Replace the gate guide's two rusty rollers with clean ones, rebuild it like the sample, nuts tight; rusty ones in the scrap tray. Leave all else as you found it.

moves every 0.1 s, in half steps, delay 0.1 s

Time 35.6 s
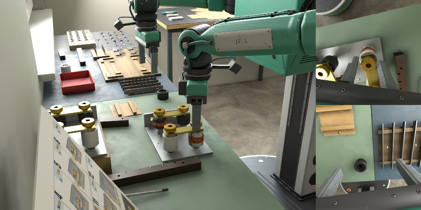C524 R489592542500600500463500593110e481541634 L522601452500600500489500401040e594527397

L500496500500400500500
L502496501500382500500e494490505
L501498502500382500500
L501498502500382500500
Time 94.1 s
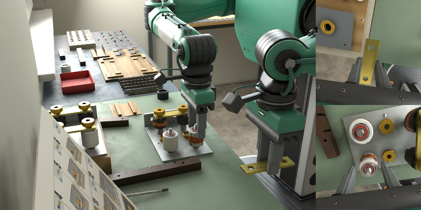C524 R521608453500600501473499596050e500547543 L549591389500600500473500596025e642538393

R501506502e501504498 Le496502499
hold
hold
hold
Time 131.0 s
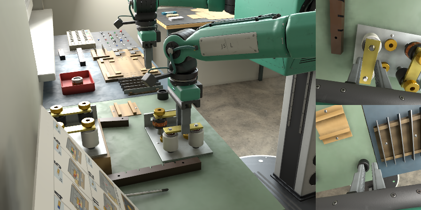C524 R489592542501600500482500598015e481542634 L513604449500600500473500596025e588528399

hold
L501500502
L501502502
L502504501
L502504501
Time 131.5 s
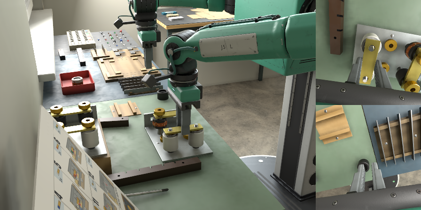C524 R489592542501600500482500598015e481542634 L513604449500600500473500596025e588528399

L502502501
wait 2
L502498501
L502496501
L502498501
L501500502
hold
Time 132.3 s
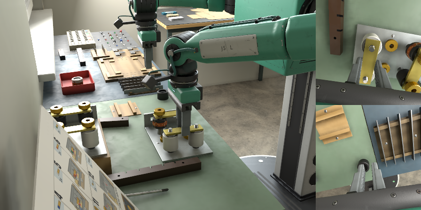C524 R489592542501600500482500598015e481542634 L513605449500600500473500596025e588529398

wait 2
L502498501
L502496501
L502498501
L499500502
hold
L502500501
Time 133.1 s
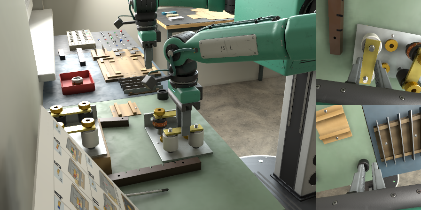C524 R489592542501600500482500598015e481542634 L513605449501600500473500596025e588529399

L502500501
hold
hold
L502502501499498502515
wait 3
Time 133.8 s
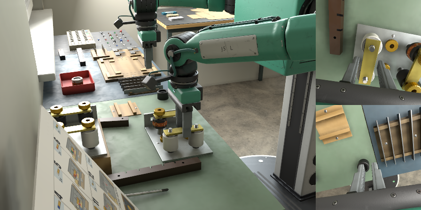C524 R489592542501600500482500598015e481542634 L514605449500600500472500596040e588529398

L501478502
L501446502e503476503
L493430508500478500500e495464509
L479436521500438500500e478464516
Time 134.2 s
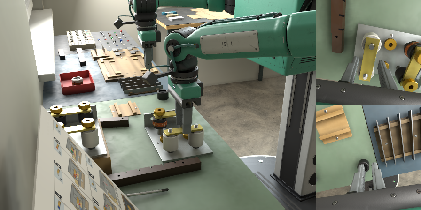C524 R489592542501600500482500598015e481542634 L513600449500600500472500596040e589527399

L465456531500412500500e459472523
L457478539500404500500e445478529
L461500538502402501500e448488528
L471514527502402501500e459494523
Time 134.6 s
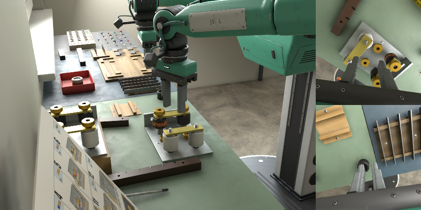C524 R489592542501600500482500598015e481542634 L506590455500600500424500565040e581520403

L485516514499424502500
L496508507499464502500
hold
hold
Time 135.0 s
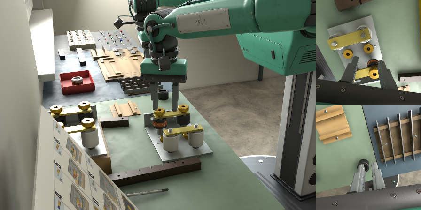C524 R489592542501600500482500598015e481542634 L502593459500600500402500517040e576519407

L502498501500500500500
hold
L502504501
L500516500
L500536500
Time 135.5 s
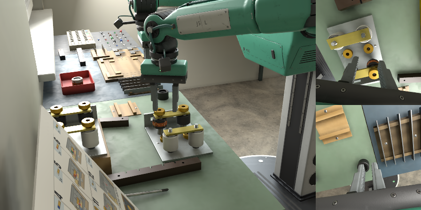C524 R489592542501600500482500598015e481542634 L502594459500600500401500517040e576519406

L500560500
L502576501e483532501
L502578501
L502562501
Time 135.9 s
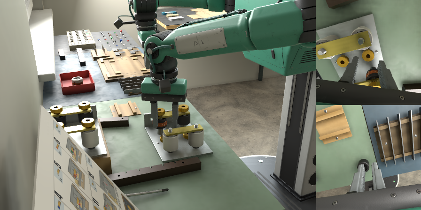C524 R489592542501600500482500598015e481542634 L502608459500600500401500517040e573524406

L502540501
L502518501
hold
hold
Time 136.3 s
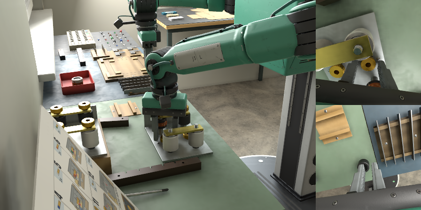C524 R489592542501600500482500598015e481542634 L502616459500600500401500517040e571529406

hold
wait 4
L502498501500500500460
hold
hold
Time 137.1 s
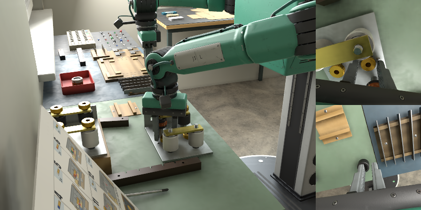C524 R489592542501600500482500598015e481542634 L502616459500600500401500517030e571529406

hold
L500494500
L502484501
L502464501
L502438501e508468502
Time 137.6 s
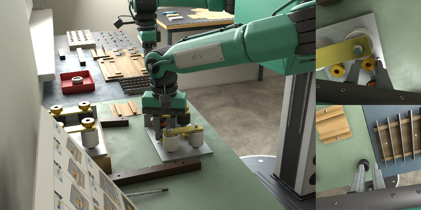C524 R489592542501600500482500598015e481542634 L502615459500600500401500517029e572529406

L502420501
L502410501
L506410487500484500500
L512416462500454500500
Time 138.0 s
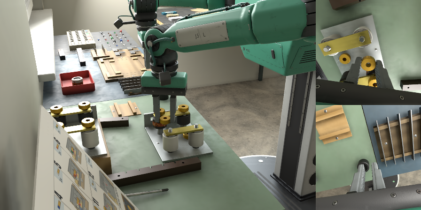C524 R489592542501600500482500598015e481542634 L502599459500600500401500517029e575521406

L516438446500436500500e541472488
L516474446500430500500e533486489
L510494461500444500500e521496492
L505500483500474500500
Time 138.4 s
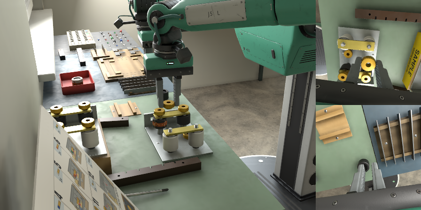C524 R489592542501600500482500598015e481542634 L505586449500600500403500474029e584516403

L502498499
hold
hold
hold
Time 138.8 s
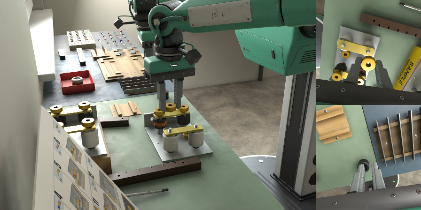C524 R489592542501600500482500598015e481542634 L505587447500600500407500463029e585516403

L501520502
L501542504
L499550502
L502546501
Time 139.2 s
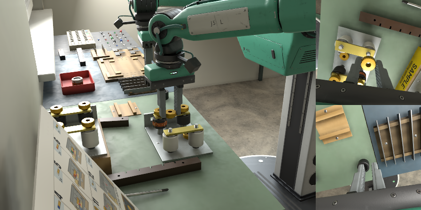C524 R489592542501600500482500598015e481542634 L505593447500600500407500463029e584518402

L502534501
L502524501500508500500
L501512502500550500500e491504503
L501502502500594500500
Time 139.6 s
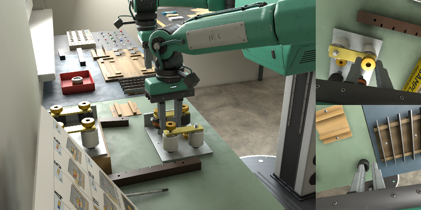C524 R489592542501600500482500598015e481542634 L505600447500600500404500470029e583522402

L502502501500614500500
L502502501500618500500e496514499
L502502501498620499500
L502502501498618499500e496510499
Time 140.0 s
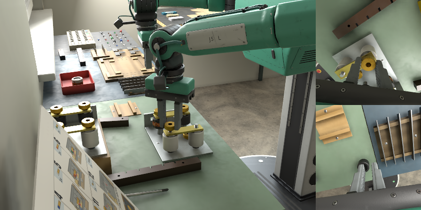C524 R489592542501600500482500598015e481542634 L505600447500600500415500552029e583523402

L502502501500618500500
L502502501500618500500e496508501
L502502501498618499500
L502502501498618499500
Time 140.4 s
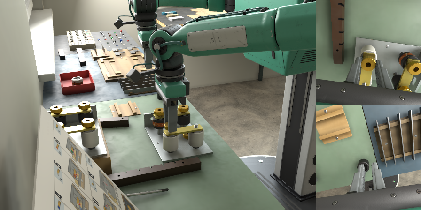C524 R489592542501600500482500598015e481542634 L505600447500600500487500599029e583525401

L502502501500620500500e496514499
L502502501498620499500
L502502501498618499500e496506501
L502502501500618500500
